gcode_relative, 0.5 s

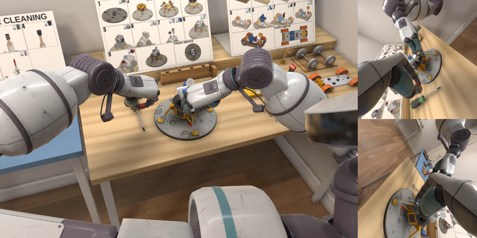R 646 176 891, 45 17 -87, -21 97 9, 1, tips 23 42 153, 25 71 155, 9 55 79. L 652 336 912, 43 7 -90, -33 94 -9, 1, tips 22 -44 153, 24 -74 154, 9 -55 78. Camera -41 280 1523, 71 -6 -70, -6 -100 3

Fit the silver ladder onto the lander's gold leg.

T1 G91 G1 X-2.4 Y-0.5 Z-3.4 A-0.1 B1.3 C-0.1 S0.2
T2 G91 G1 X0.0 Y0.2 Z0.0 A0.0 B0.0 C0.0 S0.0
